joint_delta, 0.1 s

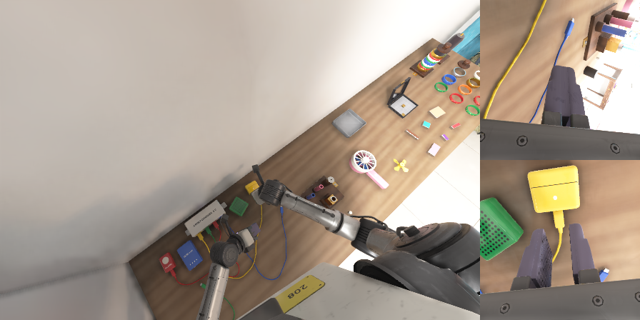R joints -11 24 -31 112 7 -77 31, 314 -181 86, 25 3 -97, 10 -100 0, 22. L joints -18 8 -41 101 42 -47 18, 196 -90 90, 9 -81 -58, -6 -59 81, 0. Torso joints 573. Base. Head -29 69. Camera 209 -27 896, 32 -17 -93, -48 -88 0

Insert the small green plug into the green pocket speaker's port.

B500500504 E501500
